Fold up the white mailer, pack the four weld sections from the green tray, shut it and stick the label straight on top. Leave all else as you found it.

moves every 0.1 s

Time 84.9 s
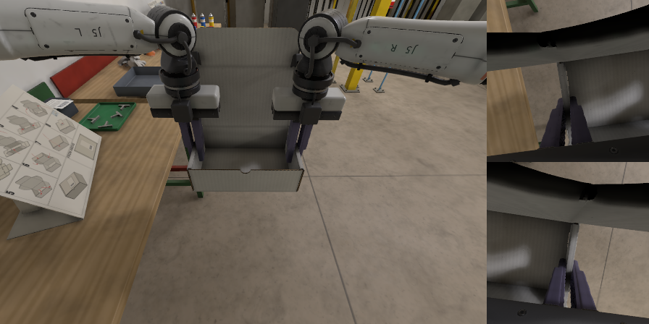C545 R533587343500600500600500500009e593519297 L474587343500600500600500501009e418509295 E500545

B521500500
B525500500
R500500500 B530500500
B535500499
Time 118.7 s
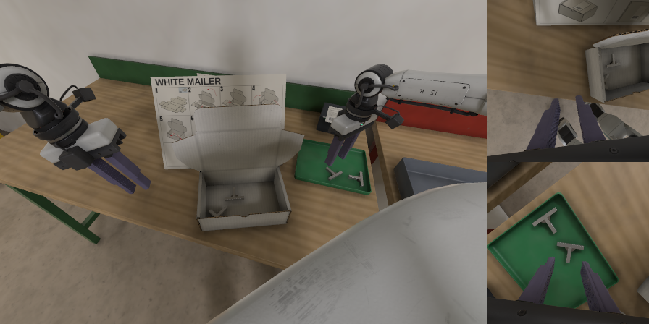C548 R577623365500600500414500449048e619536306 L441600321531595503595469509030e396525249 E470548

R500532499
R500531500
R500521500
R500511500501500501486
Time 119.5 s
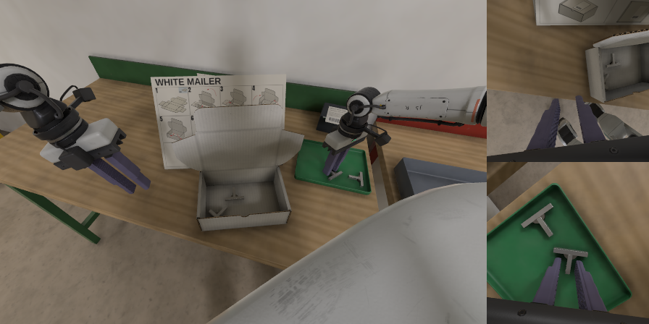C548 R577636365500600500414500450026e617538309 L441600321531595503595469509030e396525249 E470548

R500500500500500500474
hold
hold
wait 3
R500477500
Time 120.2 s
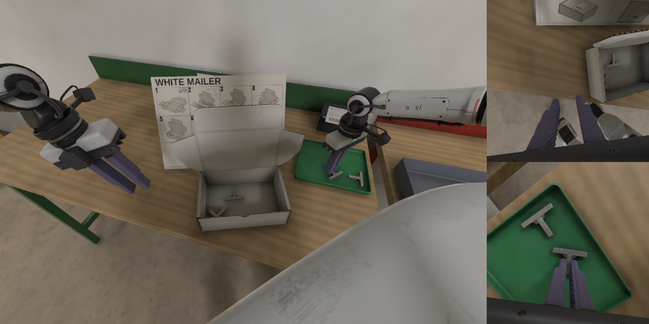C548 R577636365500600500414500450007e617538309 L441600321531595503595469509030e396525249 E470548

R499454499
R497447494500497500500
R493452488499493500500
R484463477499487500500
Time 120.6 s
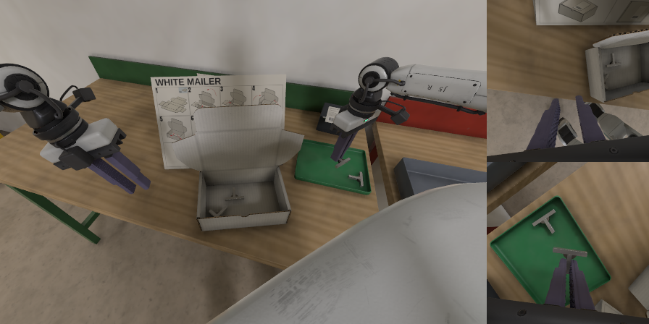C548 R575615362500600500416500445007e621536303 L441600321531595503595469509030e396525249 E470548

R475476465499481500500
R471488459500477500500
R470495457499475500500
R468499457499475500500
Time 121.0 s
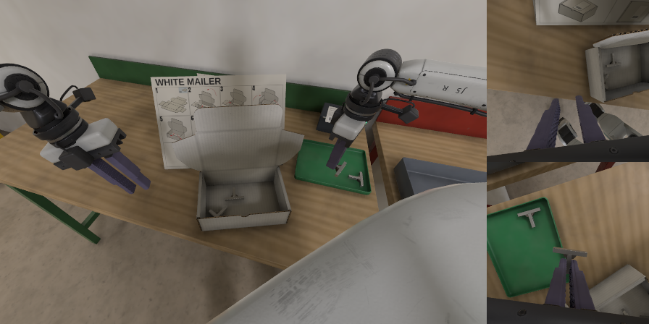C548 R564608345500600501439501421007e623535300 L441600321531595503595469509030e396525249 E470548

R466500458499475500500
R463499460499474500500
R460499464499474500500e484497523 Le501500500
R457500468499475501500e476493531 Le500500499
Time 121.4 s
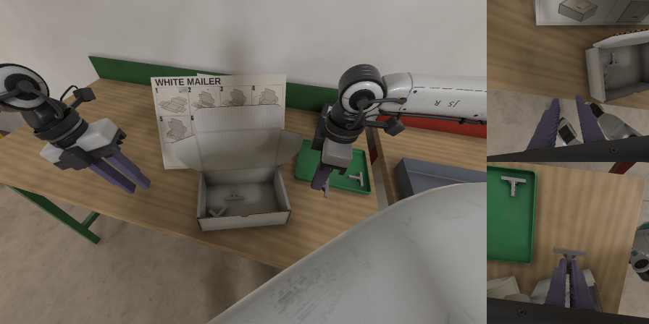C548 R548608328501600501474501403007e619535306 L441600321531595503595469509030e396525249 E470548

R455499472499475501500
R453499475499475500500
R452499478499474500500
R450499487499472501500
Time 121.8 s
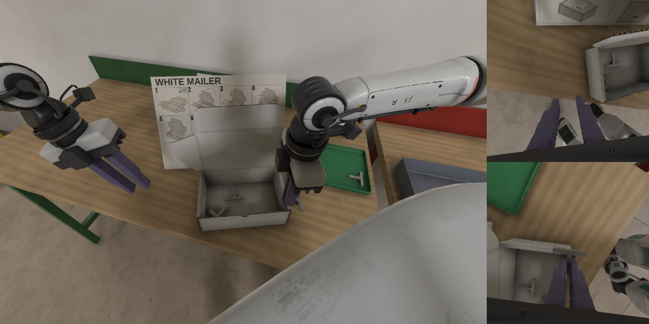C548 R527607317501600500513500401007e601531323 L441600321531595503595469509030e396525249 E470548

R451500498499471501500
R457503515500473501500e457494519
R466510527500477501500
R477524525500484501500
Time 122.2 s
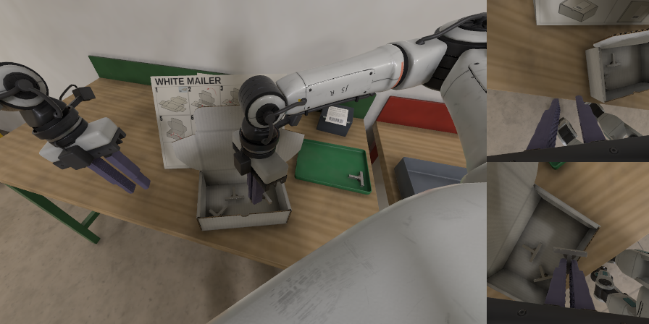C548 R508609321501600499552499415007e581529332 L441600321531595503595469509030e396525249 E470548

R488539517501491501500
R496546509501496501500
R499546503
R501536501
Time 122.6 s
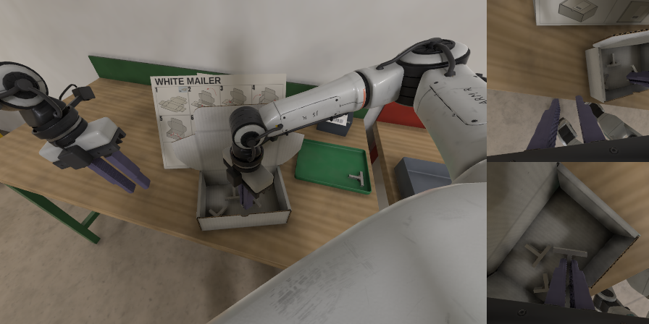C548 R504628326500600499559499420007e575538334 L441599321531595503595469509030e396525249 E470548

R502523500
R501513500
R500507501500500500515
R500503500500500500500
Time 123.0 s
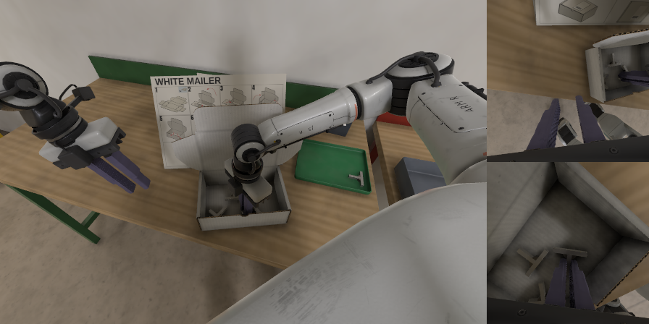C548 R505635326500600500559500419007e574541334 L441600321531595503595469509030e396525249 E470548

hold
R501501500
hold
hold
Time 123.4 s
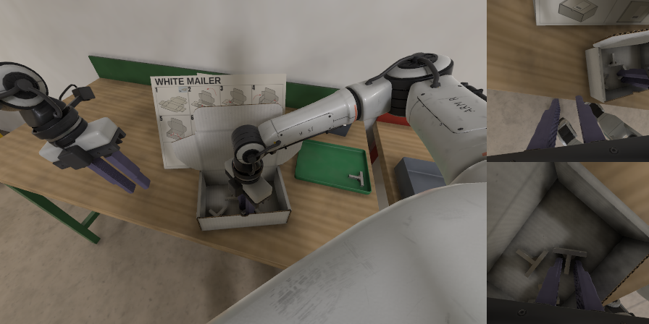C548 R505636326500600500559500419022e575542334 L441600321531595503595469509030e396525249 E470548

hold
R500477500e503487500
R500455500e507476499 Le500499500
R501448499500501500500e509475498 Le500500500
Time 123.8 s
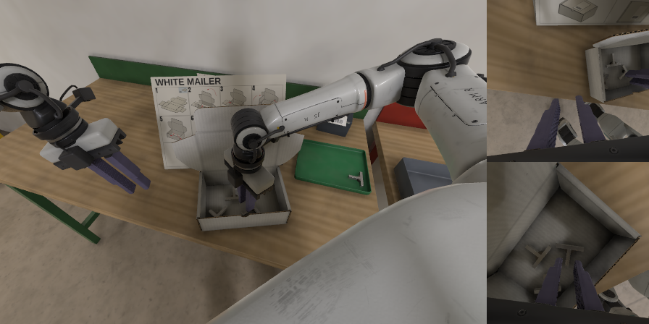C548 R505623326500600500559500419022e576537334 L441600321531595503595469509030e396525249 E470548

R507452496500502499503
R519462490500506498500
R532476486500510497506
R543489493500513496500
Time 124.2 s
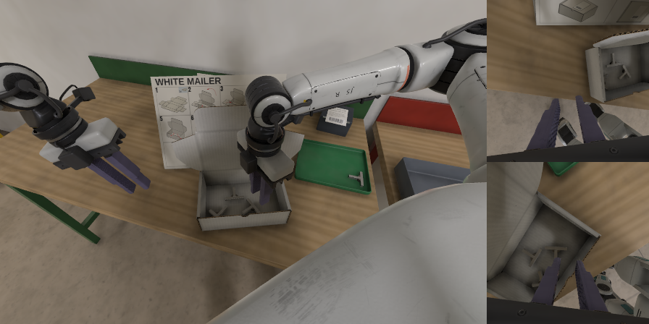C548 R515609322502600501550499413028e585530331 L441600321531595503595469509030e396525249 E470548

R549497503500514496503
R550500510500514496500
R550500514500514495503
R549500516500513495500
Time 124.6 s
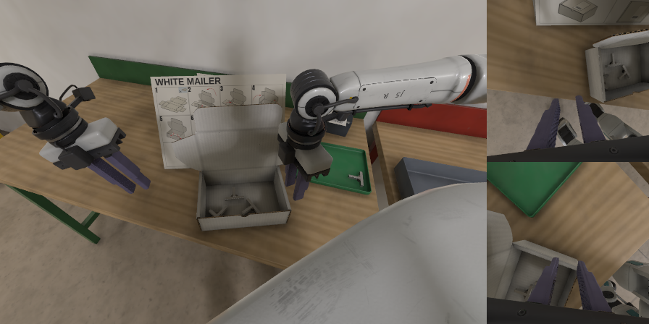C548 R537608327508600500529497404034e604532321 L441600321531595503595469509030e396525249 E470548

R548501517501513495503
R548501518501514495500
R548500519501514496503
R547500521501513496500
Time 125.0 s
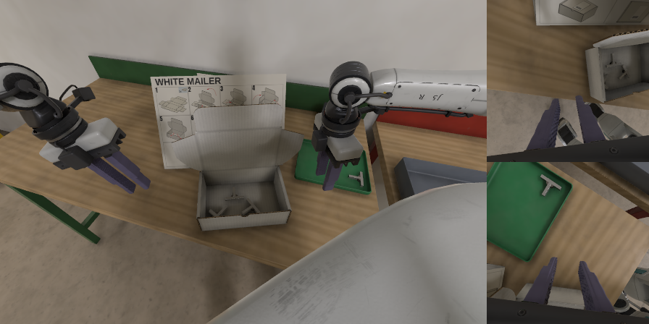C548 R559609335514599498509497400040e617534308 L441600321531595503595469509030e396525249 E470548

R546500523501513495503
R545500525501514495500
R544500526500514496500
R542501526501513496500
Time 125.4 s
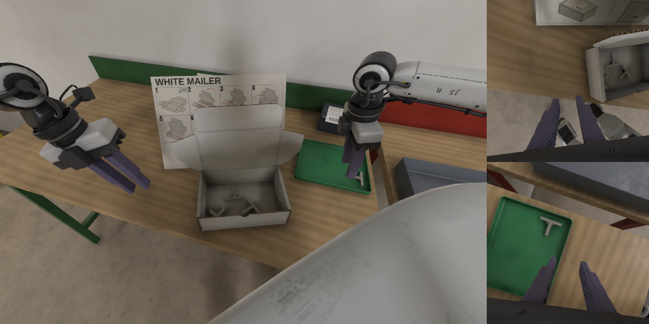C548 R579609346519598495487497401043e623535301 L441600321531595503595469509030e396525249 E470548

R540502526501512496505
R537506524501511496500
R532513520501510496500
R521526513501506497500
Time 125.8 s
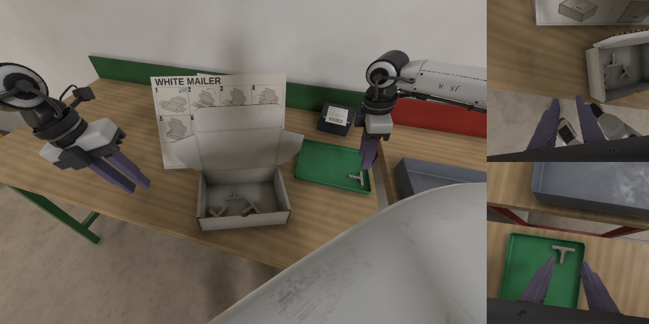C548 R594613356523597492471499404048e623536301 L441600321531595503595469509030e396525249 E470548

R510534507501502499500
R503523503
R500507501501500500500
R499500500
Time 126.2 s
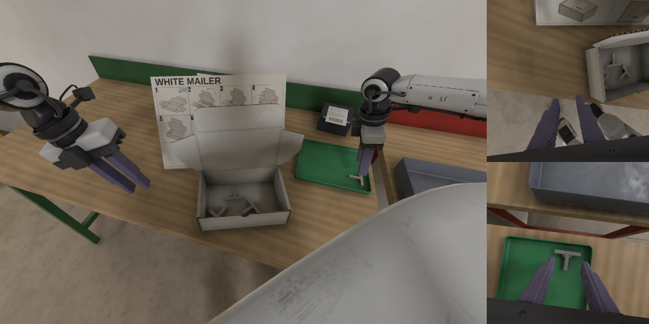C548 R595621357523597492470500405048e622536303 L441600321531595503595469509030e396525249 E470548

hold
hold
hold
R500517501500499500482
R501532501
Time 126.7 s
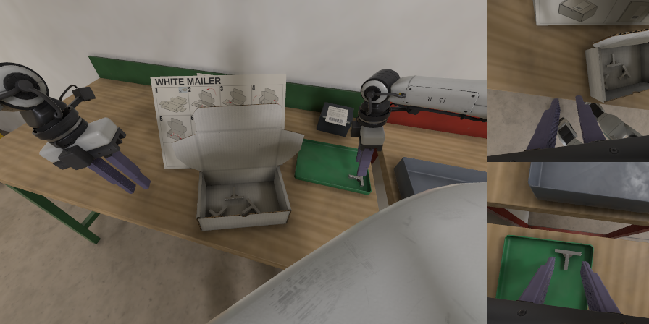C548 R595624357523597493471500404048e621536303 L441600322531595503595469509030e396525249 E470548

R502531501
R500520501
R500511500500500500496
R500506500
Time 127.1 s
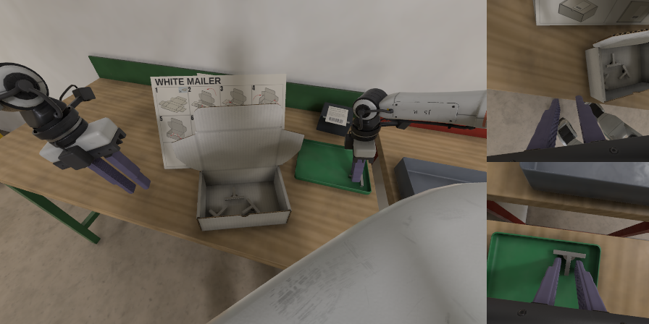C548 R596634357523597492471500404026e619538306 L441600321531595503595469509030e396525249 E470548

hold
hold
R500500500501500500474
hold
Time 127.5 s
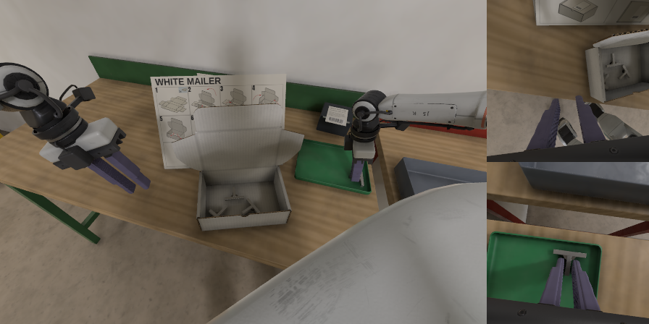C548 R596635357523597493471500404007e619538306 L441600321531595503595469509030e396525249 E470548

hold
hold
hold
hold
R500483500 L492498481499495504500
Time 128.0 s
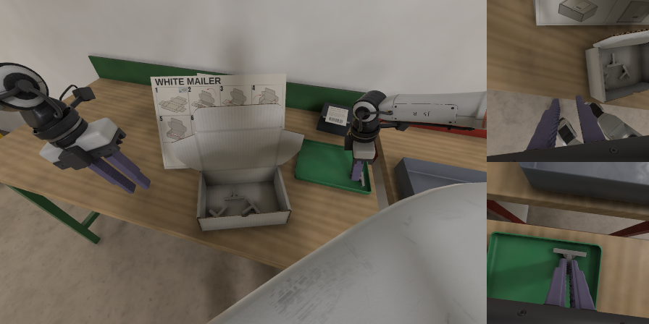C548 R596634357523597493471500404007e619538306 L441600320530595503595470510030e396525249 E470548

R500466500 L484497461498491507500
R500459499 L481496454498489507500
R500460499 L481497455497489507500
R500461500 L482497456497489508500e486483467
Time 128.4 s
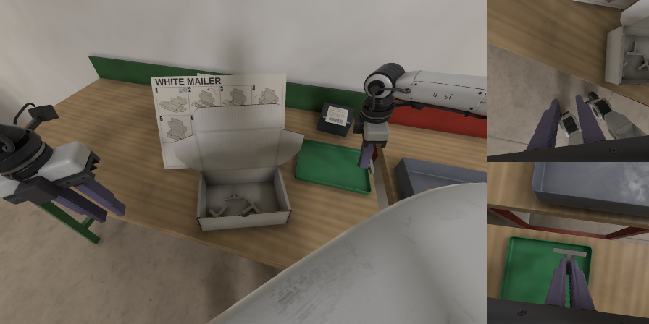C548 R596616357523597494471501404007e622536301 L433598301518598504594481527030e387518234 E470548

R500464500 L482497455497489508500e489484468
R500478500 L482496454496489508500
R500493500 L481497454496489508500
L481497455497489508500
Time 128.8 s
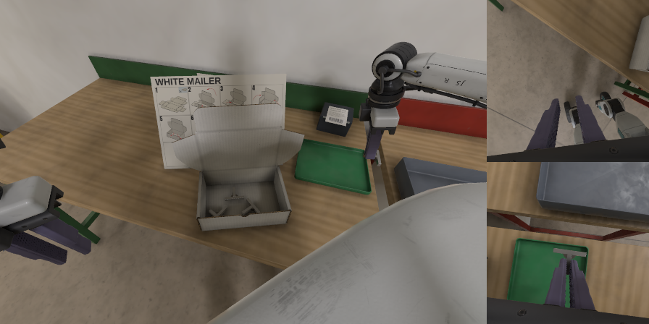C548 R596608357523597493471500404007e623535300 L425597280505600503590494544030e382513219 E470548

L483497459497490507500
L490498474497494504500
hold
L499500500
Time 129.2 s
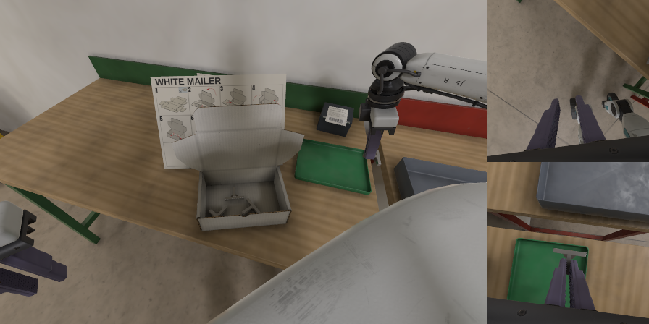C548 R596608357523597493471500404007e623535300 L421596271500600500586499550030e380512210 E470548

hold
B499500499
B491500490
B478500477
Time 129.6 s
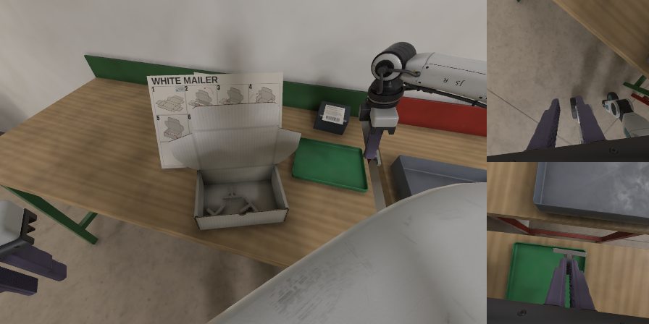C548 R596608357524597493471500404007e622535302 L421596271501600500586500550030e380512209 E470548

R502499498 B469501468
B471501470
R500499500 B484500484
R497500503 L498502502500500500500
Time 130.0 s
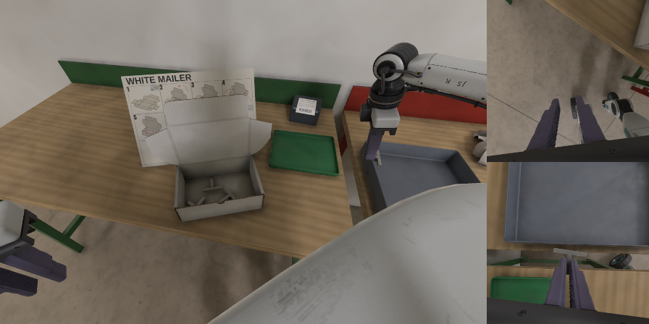C548 R596608357523597494471501404007e623536301 L421596272500600500586500550030e380512211 E470548

hold
hold
hold
hold
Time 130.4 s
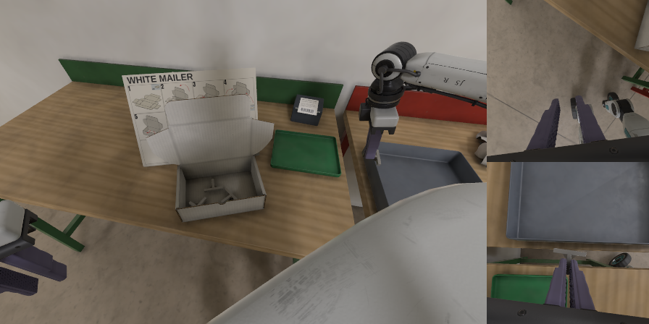C548 R596608357523597493471500404007e623535301 L421596272500600500586500550030e380512211 E470548

hold
hold
hold
R479499498500491500500
R457499495500481500500
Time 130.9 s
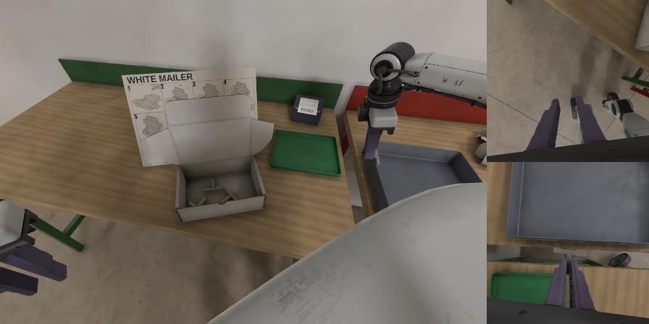C548 R592608357523597495476500403007e622535302 L421596271500600500586500550030e380512210 E470548

R450499492500478499500
R452499490500479500500
R453499489499479501500
R452499488499478501500
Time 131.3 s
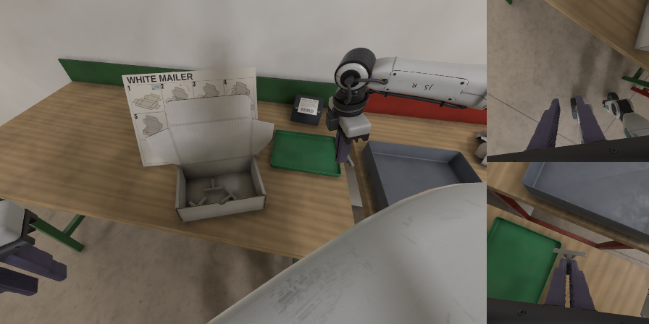C548 R570608353525597503510501400007e616536309 L421596271500600500586500550030e380512210 E470548

R451499488499478500500
R452499488500479500500e477498523
R452499489500479501500e474498523
R451499491500478501500e471498524
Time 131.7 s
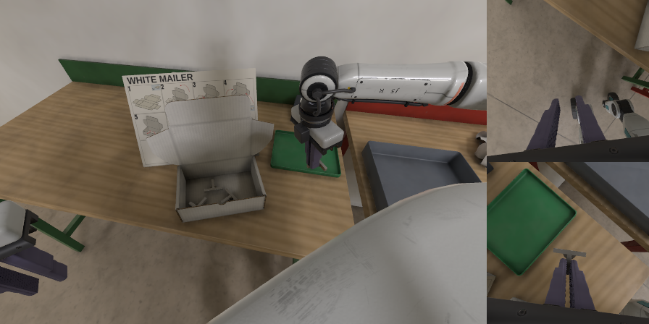C548 R549608347522597511542500409007e606535320 L421596271500600500586500550030e380512211 E470548

R451499494499478500500
R451499498499478500500
R451499502500478501500
R451499505500478501500
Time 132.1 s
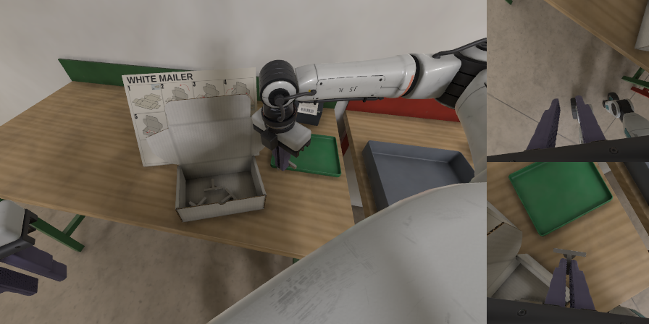C548 R527607346518597517570500429007e590535329 L421596271500600500586500550030e380512210 E470548

R451499508500479501500
R455500508500481501500
R473500505500488500500
R492500502501496500500
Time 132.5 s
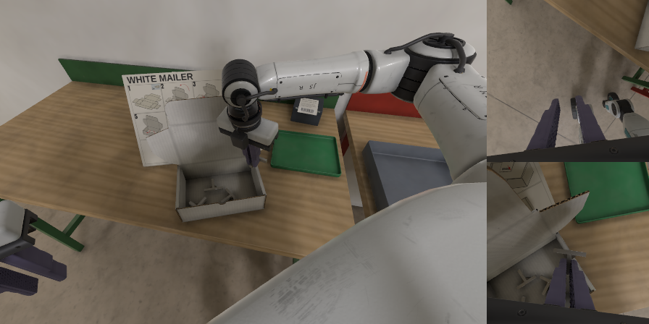C548 R509607349513597520587499450007e575535334 L421596271500600500586500550030e381512210 E470548

hold
R501500500500500501500
hold
R498501501500499500500
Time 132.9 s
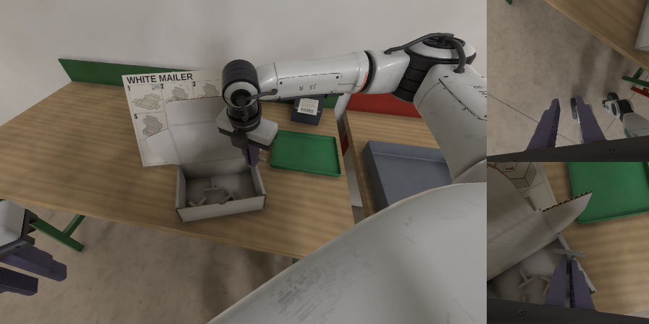C548 R509607349512597521587500451007e576535334 L421596271500600500586500550030e380512210 E470548

R485506504500493500500
R472515507500487500500e476501505
R473527507501488500500e476507504
R481535505501492500500
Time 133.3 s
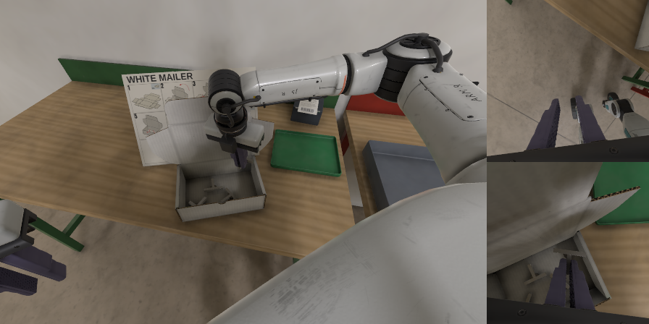C548 R500613351509597522593499464007e568536336 L421595271500600500586500550030e381512210 E470548

R491541502500495501500
R498542500500498501500
R500533500
R500522500
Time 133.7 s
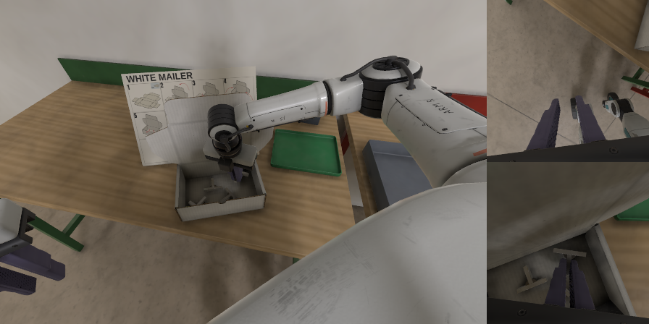C548 R497630352508597523595500468007e564544335 L421595271500600500586500550030e380512210 E470548

R501513499
R501507500500500500515
R501503500
R500501500
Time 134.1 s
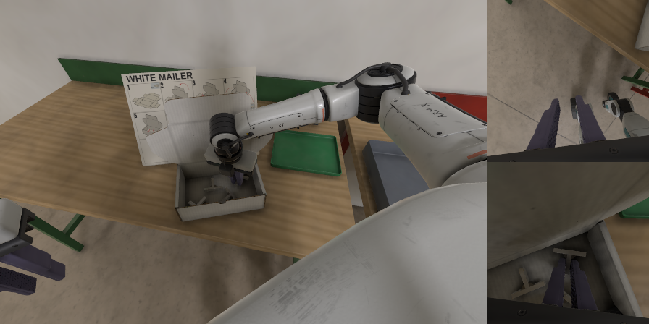C548 R497634352508597523595500468021e564546335 L421595271500600500586500550030e380512210 E470548

hold
hold
hold
R500477500
R500454500
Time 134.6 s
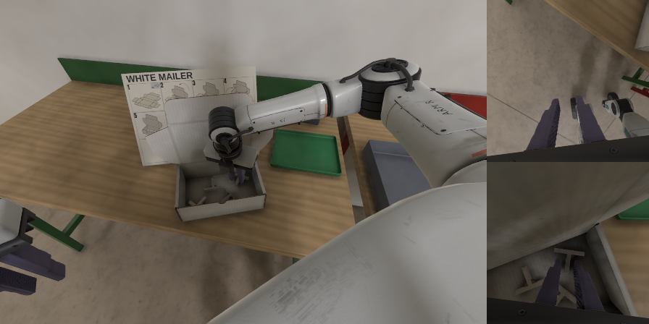C548 R497627352508597523595500468022e564544335 L421595271500600500586500550030e380512210 E470548

R501446498500501500500
R503448495499502500508
R510453489498506501500
R517458481497511502518
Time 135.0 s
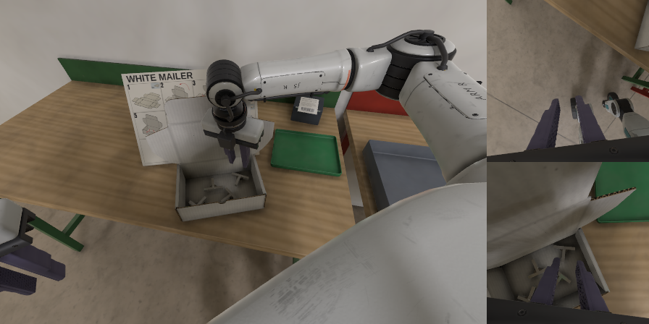C548 R500605348507598521592501462039e569535335 L421595271500600500586500550030e381512210 E470548

R523462474496514503500
R525465469495515503510
R526467468495516503500e526485492
R525470470495515503500
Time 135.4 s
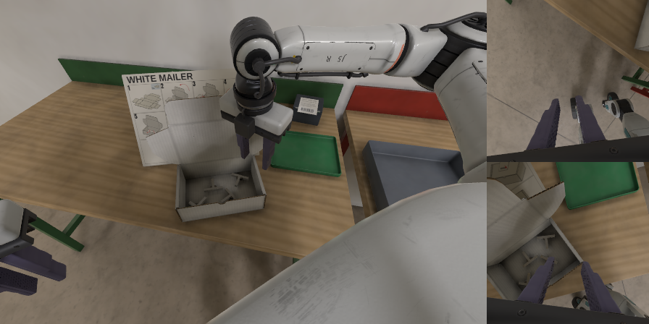C548 R511590335506599513581503442050e581530332 L421596271500600500586500550030e380512210 E470548

R516482482497510501500
R505495494
hold
hold
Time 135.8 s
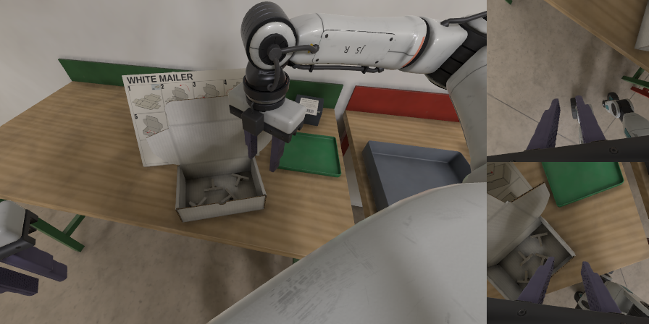C548 R514587332506599511578502437050e585528331 L421596271500600500586500550030e380512210 E470548

B500500499
B501500491
B501500475
B501500458
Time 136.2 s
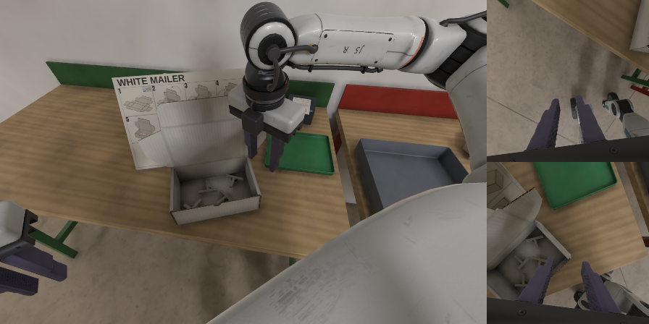C548 R514588332506599511578502437050e583528332 L421596271500600500586500550030e381512208 E470548

R502500500 L501500501 B502500445
L501500501 B502500438
B502500436
R500500500 B502500440
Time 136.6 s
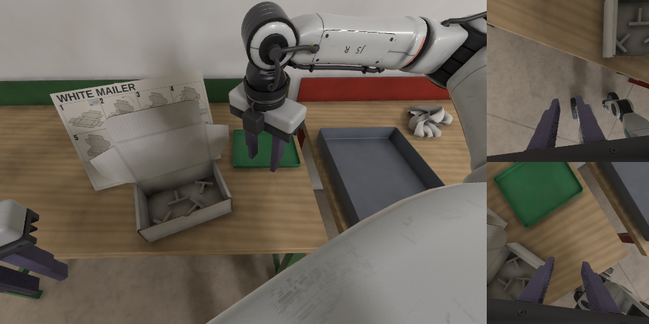C548 R514588332506599511578502437050e585528331 L421596272500600500586500550030e380512211 E470548

B502500449
B502500462
B501500478
R499500500
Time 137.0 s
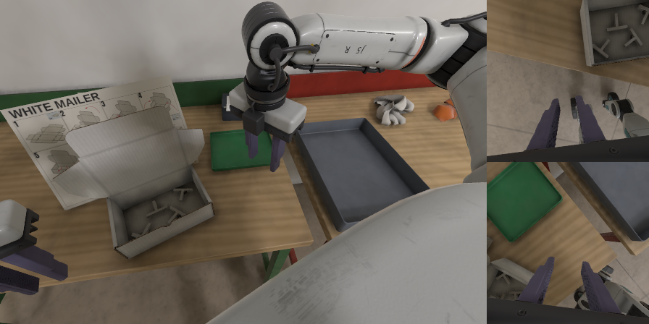C548 R514588332506599511578502437050e584528331 L421596272500600500586500550030e380512210 E470548

L499500499
hold
R499500500
hold
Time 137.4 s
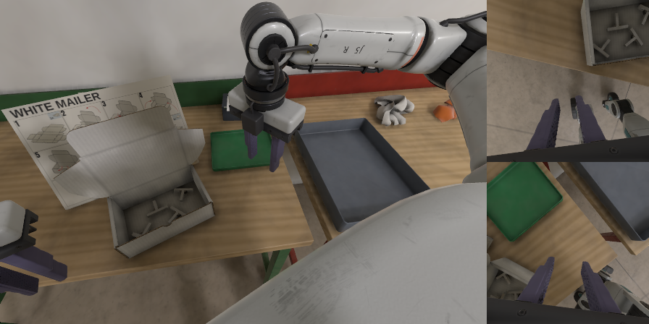C548 R514588332506599511578502437050e584528331 L421596272500600500586500550030e380512210 E470548

hold
E501500
E516500
E542500
E569500
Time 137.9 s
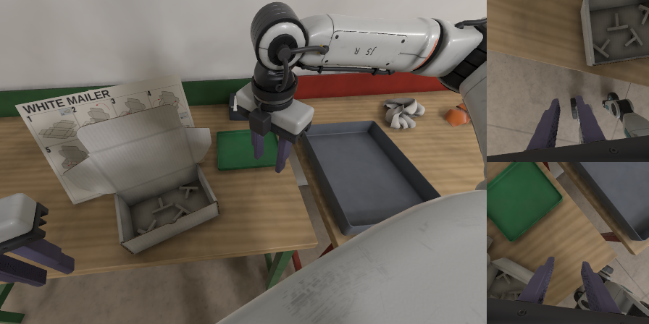C548 R520588331507599511573502432050e590528326 L424596277500600500590500545030e379512219 E474548

E579500
E568500
hold
hold
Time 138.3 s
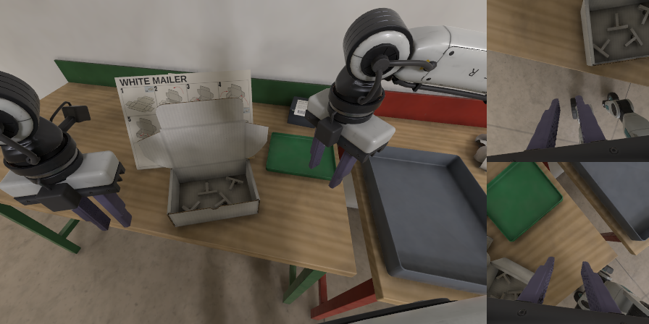C548 R548588322510599508550502414050e614528296 L440596298500600500599500516030e381512255 E491548

hold
hold
hold
hold
hold
